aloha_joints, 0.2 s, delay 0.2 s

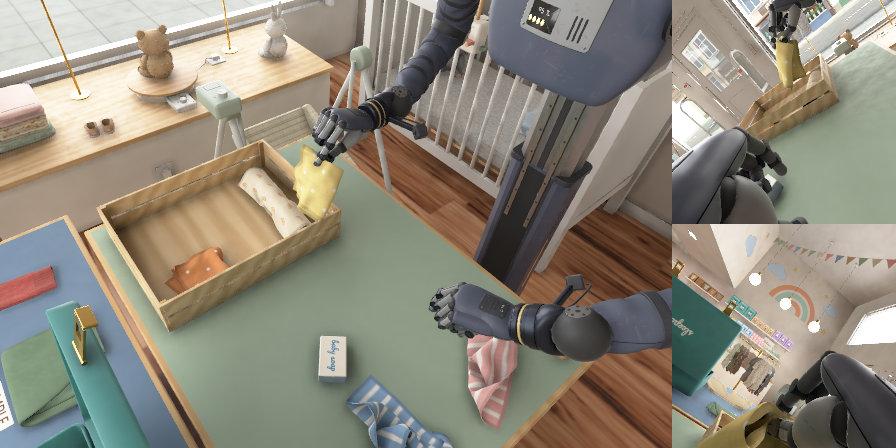R joints -35 22 -10 123 -93 -20 105, 419 -224 1033, 80 1 -60, 60 1 80, 0, tips 16 38 125, 19 53 126, 7 45 62, -10 43 56, -22 42 51. L joints 19 49 -51 95 -72 37 103, 426 136 918, 9 -36 -93, -24 90 -37, 29, tips 15 -16 124, 15 -78 125, 6 -44 74, -10 -40 65, -21 -39 60. Torso joints 878. Base. Camera 872 328 1604, -46 -51 -72, -76 65 3
[0.325, 0.861, -0.888, 1.658, -1.252, 0.654, 1.789, 0.31, 0.015, -0.016, 0.124, 0.015, -0.078, 0.125, 0.006, -0.044, 0.074, -0.010, -0.040, 0.065, -0.021, -0.039, 0.060, -0.603, 0.384, -0.181, 2.155, -1.621, -0.352, 1.835, 0.00, 0.016, 0.038, 0.125, 0.019, 0.053, 0.126, 0.007, 0.045, 0.062, -0.010, 0.043, 0.056, -0.022, 0.042, 0.051, 0.878, 0.000, 0.000, 0.000]

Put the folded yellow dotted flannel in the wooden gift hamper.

[0.325, 0.860, -0.888, 1.658, -1.252, 0.654, 1.790, 0.31, 0.015, -0.015, 0.124, 0.015, -0.077, 0.125, 0.006, -0.044, 0.074, -0.010, -0.041, 0.066, -0.021, -0.039, 0.060, -0.445, 0.451, -0.091, 2.055, -1.285, -0.280, 1.645, 0.00, 0.016, 0.058, 0.118, 0.020, 0.033, 0.117, 0.007, 0.045, 0.062, -0.010, 0.042, 0.056, -0.021, 0.042, 0.050, 0.878, 0.000, 0.000, 0.000]
